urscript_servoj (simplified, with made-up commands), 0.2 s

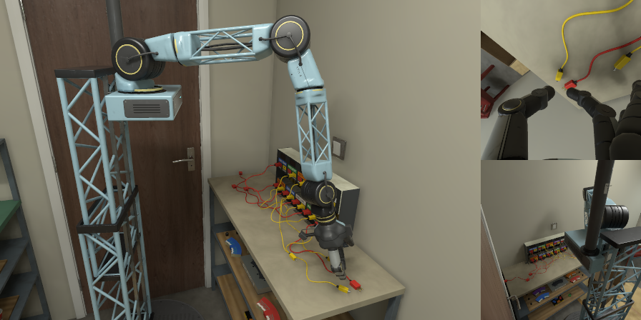R joints 18 78 -11 92 -35 -14 -45, 709 -330 82, 33 -17 -93, 45 89 0, 21, tips 0 -24 175, 30 125 157, 0 21 178, -30 125 157. Torso joints 955. Base. Camera 285 -1076 737, 11 94 -34, 99 -11 2
servoj([0.3086, 1.3625, -0.2007, 1.6033, -0.6194, -0.2400, -0.7870])
rq_move(220)
set_thumb([0.000, -0.024, 0.175])
set_index([0.030, 0.125, 0.157])
set_middle([0.000, 0.021, 0.178])
set_ring([-0.030, 0.125, 0.157])
set_torso([0.955])
set_base([0.000, 0.000, 0.0000])

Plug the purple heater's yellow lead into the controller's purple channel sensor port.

servoj([0.2976, 1.3895, -0.2164, 1.5765, -0.5850, -0.2375, -0.7714])
rq_move(219)
set_thumb([0.000, -0.024, 0.176])
set_index([0.030, 0.125, 0.156])
set_ring([-0.030, 0.124, 0.157])
